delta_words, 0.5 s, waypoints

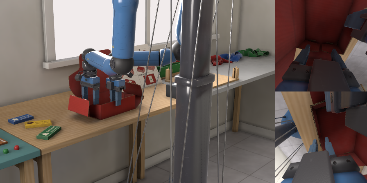R -107 607 1929, 0 100 0, -72 0 69, 27. L -231 589 1910, -1 100 0, 72 1 -70, 74. Base. Camera 675, 0 27 96, 100 -1 0

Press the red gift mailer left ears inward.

R right 10 up 58 away 19 tipnear 4 cw 11 tipleft 4 open 67 L left 2 down 8 tipaway 0 open 1 B500500500
